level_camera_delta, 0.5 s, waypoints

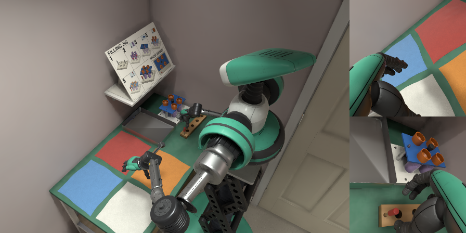R 75 1148 1109, 0 100 -1, -40 1 92, 46, tips 15 16 124, 24 77 125, 7 77 125, -10 40 66, -21 39 59. L -165 1069 704, 1 100 0, 86 0 -51, 96, tips 15 12 123, 21 -106 124, 4 -106 125, -13 -107 122, -28 -104 102. Base. Camera 1273, 1 70 71, 100 -1 0

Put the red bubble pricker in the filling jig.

R500505500497500506490t500505500i500495500m500496500r500501500l501500500 L500500500 B500500500
